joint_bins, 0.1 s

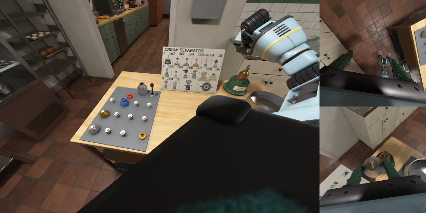R joints 139 97 -101 79 -137 87 60, 323 -852 1134, 7 -70 -71, -99 -10 1, 59. L joints 139 63 -101 92 104 -105 30, 473 410 1161, 0 0 -100, 0 -100 0, 110. Torso joints 463. Base. Head -40 48. Camera 138 -51 1378, 51 -43 -74, -64 -77 0

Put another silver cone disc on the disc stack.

123 129 124 121 128 119 132 124 128 128 128 128 128 128 128 255 128 128 128 128 128 128
